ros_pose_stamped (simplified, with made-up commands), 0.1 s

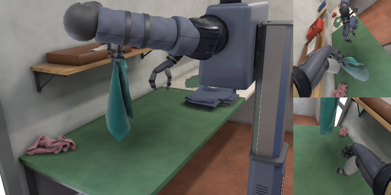R 414 -135 253, -9 17 -98, 77 63 4, 44, tips 15 18 124, 21 76 125, 4 76 125, -13 77 122, -28 79 109. L 465 119 433, 0 1 -100, -14 99 1, 0, tips 19 -47 120, 22 -61 126, 6 -60 126, -13 -52 122, -28 -54 110. Base. Camera -252 993 647, 53 -79 -32, -84 -54 -5
right_pose: {position: {x: 0.4139, y: -0.1349, z: 0.2532}, orientation: {x: -0.424, y: -0.900, z: -0.061, w: 0.076}}
right_gripper: {position: 0.0436}
right_thumb: {thumb_x: 0.0148, thumb_y: 0.0176, thumb_z: 0.1241}
right_index: {index_x: 0.0212, index_y: 0.0763, index_z: 0.1251}
right_middle: {middle_x: 0.0041, middle_y: 0.0761, middle_z: 0.1249}
right_ring: {ring_x: -0.0129, ring_y: 0.0770, ring_z: 0.1218}
right_little: {little_x: -0.0276, little_y: 0.0786, little_z: 0.1089}
left_pose: {position: {x: 0.4651, y: 0.1194, z: 0.4332}, orientation: {x: 0.068, y: -0.998, z: -0.003, w: 0.001}}
left_gripper: {position: 0.0000}
left_thumb: {thumb_x: 0.0188, thumb_y: -0.0467, thumb_z: 0.1201}
left_index: {index_x: 0.0221, index_y: -0.0609, index_z: 0.1260}
left_middle: {middle_x: 0.0057, middle_y: -0.0596, middle_z: 0.1257}
left_ring: {ring_x: -0.0126, ring_y: -0.0519, ring_z: 0.1219}
left_little: {little_x: -0.0278, little_y: -0.0544, little_z: 0.1096}
base: {forward: 0.0000, left: 0.0000, turn_left: 0.000}

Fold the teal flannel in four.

right_pose: {position: {x: 0.4108, y: -0.1431, z: 0.2526}, orientation: {x: -0.470, y: -0.874, z: -0.079, w: 0.100}}
right_gripper: {position: 0.0441}
right_thumb: {thumb_x: 0.0149, thumb_y: 0.0176, thumb_z: 0.1241}
right_index: {index_x: 0.0212, index_y: 0.0757, index_z: 0.1251}
right_middle: {middle_x: 0.0041, middle_y: 0.0762, middle_z: 0.1249}
right_ring: {ring_x: -0.0128, ring_y: 0.0764, ring_z: 0.1219}
right_little: {little_x: -0.0277, little_y: 0.0795, little_z: 0.1092}
left_pose: {position: {x: 0.4658, y: 0.1115, z: 0.4343}, orientation: {x: 0.112, y: -0.994, z: -0.002, w: 0.000}}
left_thumb: {thumb_x: 0.0206, thumb_y: -0.0760, thumb_z: 0.1017}
left_index: {index_x: 0.0194, index_y: -0.0337, index_z: 0.1133}
left_middle: {middle_x: 0.0052, middle_y: -0.0455, middle_z: 0.1187}
left_ring: {ring_x: -0.0126, ring_y: -0.0517, ring_z: 0.1219}
left_little: {little_x: -0.0278, little_y: -0.0547, little_z: 0.1096}
base: {forward: 0.0001, left: 0.0000, turn_left: 0.000}
